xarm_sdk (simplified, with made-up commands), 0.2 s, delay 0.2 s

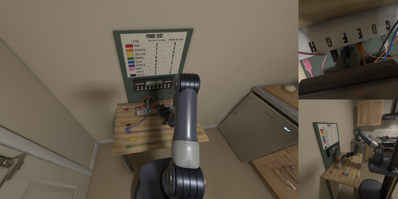R 587 -28 940, 93 21 -30, -22 98 0, 12. Base. Head -8 45. Camera 22 142 1609, 70 -10 -71, -14 -99 0
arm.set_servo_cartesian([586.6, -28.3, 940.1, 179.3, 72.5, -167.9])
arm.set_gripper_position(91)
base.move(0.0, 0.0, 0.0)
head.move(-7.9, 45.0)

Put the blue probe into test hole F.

arm.set_servo_cartesian([586.5, -28.9, 941.4, 179.3, 72.4, -167.9])
arm.set_gripper_position(207)
base.move(-0.1, 0.0, 0.0)
head.move(-7.9, 45.1)
